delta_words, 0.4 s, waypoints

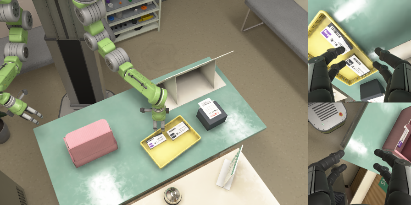R -567 1289 709, 41 91 0, 80 -36 -48, 64, tips 18 -40 147, 18 40 147, -18 41 147, -18 -40 146. L 65 1319 710, 8 100 3, 6 -3 100, 64, tips 18 40 147, 18 -40 147, -18 -40 147, -18 40 147. Base. Camera 2266, 2 85 53, 100 -3 0

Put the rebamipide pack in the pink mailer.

R right 0 open 1t500500500i500500500m500500500r500500501 L right 67 down 10 near 9 ccw 26 tipright 3 open 1t500500500i500499500m500499500r500500500 B500500500
